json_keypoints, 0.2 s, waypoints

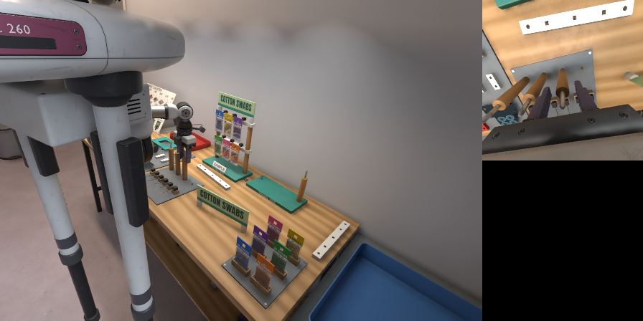R 637 143 902, 0 0 -100, -29 -96 0, 46. Base. Camera -124 -495 1404, 81 37 -45, 46 -88 10
{"arm": {"points": [636.8, 143.2, 1021.6, 646.6, 174.7, 901.6, 627.3, 111.8, 901.6]}, "base": [0.0, 0.0, 0.000]}

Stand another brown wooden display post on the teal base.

{"arm": {"points": [636.6, 143.2, 1003.6, 646.6, 174.7, 883.6, 627.3, 111.8, 883.5]}, "base": [-0.1, 0.1, 0.000]}
